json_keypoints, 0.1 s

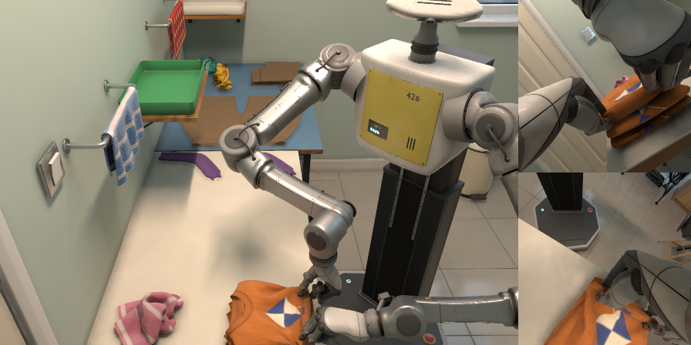R 499 49 64, 41 -41 -82, -57 58 -58, 0, tips 17 40 134, 17 60 135, 7 48 68, -11 46 61. L 589 141 63, 40 -41 -82, -57 59 -57, 0, tips 17 -41 135, 17 -62 137, 7 -49 68, -11 -46 61. Base. Camera 1108 549 984, -55 -61 -57, -74 67 -1
{"right": {"points": [449.7, 98.2, 162.4, 504.3, 43.4, 70.0, 492.8, 55.0, 58.5], "thumb": [16.8, 39.9, 134.5], "index": [17.4, 60.2, 135.0], "middle": [7.0, 48.3, 68.1], "ring": [-10.8, 46.2, 61.1]}, "left": {"points": [540.8, 189.9, 161.5, 583.1, 146.6, 57.4, 594.6, 134.9, 68.9], "thumb": [16.9, -40.9, 135.1], "index": [17.0, -61.8, 136.6], "middle": [7.3, -48.8, 68.4], "ring": [-10.7, -45.9, 60.9]}, "base": [0.0, 0.0, 0.000]}

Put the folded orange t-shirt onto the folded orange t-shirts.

{"right": {"points": [452.4, 94.9, 166.5, 507.4, 39.6, 74.7, 494.9, 52.3, 62.1], "thumb": [15.8, 34.9, 134.5], "index": [16.4, 66.2, 136.0], "middle": [7.0, 47.3, 79.1], "ring": [-10.8, 43.2, 69.1]}, "left": {"points": [545.1, 186.6, 165.6, 587.1, 143.4, 61.3, 598.6, 131.7, 72.7], "thumb": [16.9, -38.9, 134.1], "index": [17.0, -62.8, 135.6], "middle": [6.3, -46.8, 78.4], "ring": [-10.7, -45.9, 68.9]}}
